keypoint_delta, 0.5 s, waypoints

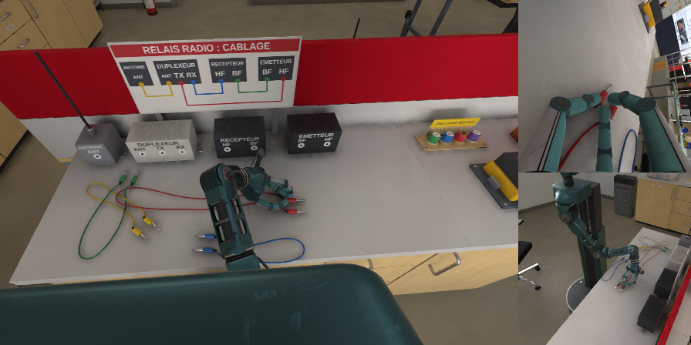R 79 626 398, 84 55 -3, 24 -42 -88, 14, tips 0 -16 151, 13 7 151, -13 7 151. Base. Head 86 52. Camera 653, 0 79 61, 100 0 0

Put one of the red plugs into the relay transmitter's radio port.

R501511499500499496498504505t500504501i498499501m502499502 B500500500 E499500
